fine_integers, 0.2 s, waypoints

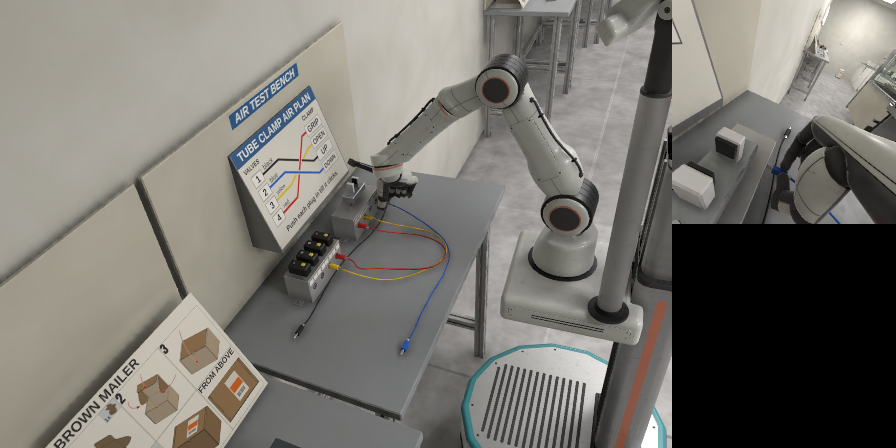R 621 -175 39, 24 0 -97, -7 -100 -2, 0, tips 24 51 155, 26 77 158, 9 64 89, -14 61 79, -32 59 72. Base. Camera 26 1228 1122, 39 -70 -60, -91 -40 -13
62075,-17523,3892,-31093,1179,-3819,0,2428,5078,15499,2601,7730,15759,935,6361,8883,-1422,6134,7912,-3176,5918,7188,0,0,0

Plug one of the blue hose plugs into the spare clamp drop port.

62991,-17508,3928,-31101,1310,-3814,0,2621,6279,14948,2804,6579,15108,932,6365,8876,-1442,6160,7891,-3077,5919,7286,8,-2,0
